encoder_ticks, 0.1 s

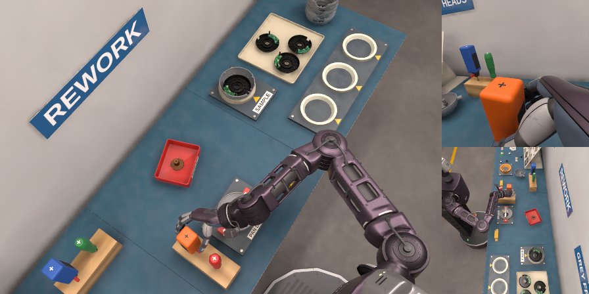R joints 79 31 -81 119 41 -54 111, 482 104 170, -2 74 -68, 100 7 5, 64, tips 12 1 105, 17 77 106, 3 78 106, -11 78 102, -23 79 90. Torso joints 586. Base. Camera 254 180 1177, 31 -29 -91, -76 -65 -4
2947,2403,1125,3401,2509,1438,3305,64,12,1,105,17,77,106,3,78,106,-11,78,102,-23,79,90,586,0,0,2048

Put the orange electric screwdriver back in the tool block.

2960,2477,1136,3425,2566,1469,3260,66,12,0,105,17,78,105,3,78,106,-11,79,102,-23,79,90,586,0,0,2048
